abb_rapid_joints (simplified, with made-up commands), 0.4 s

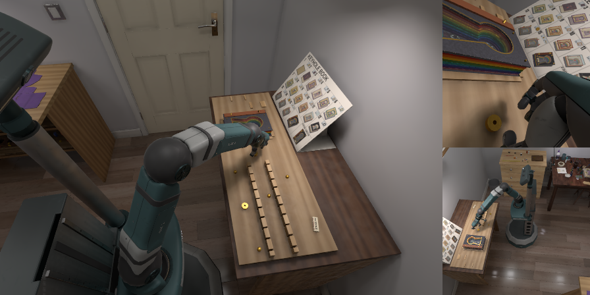R joints -39 25 100 19 0, 515 390 60, -1 -1 -100, 78 63 -1, 24, tips 16 20 106, 16 74 108, 6 44 74. Torso joints 486. Base. Camera 268 -174 811, 9 63 -77, 99 -17 -2
MoveAbsJ [-39.1,24.7,100.1,18.8,0.0], v10, fine, tool0;
g_MoveTo 23.8;
Set_thumb [16.5,20.0,106.5];
Set_index [16.4,73.7,107.6];
Set_middle [6.1,43.8,74.2];
Set_torso [485.7];
Set_base [0.0,0.0,0.0];

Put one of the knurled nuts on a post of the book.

MoveAbsJ [-40.1,24.7,100.6,17.5,0.2], v30, fine, tool0;
g_MoveTo 21.0;
Set_thumb [16.5,21.5,106.3];
Set_index [17.1,70.9,107.2];
Set_middle [6.1,43.8,74.3];
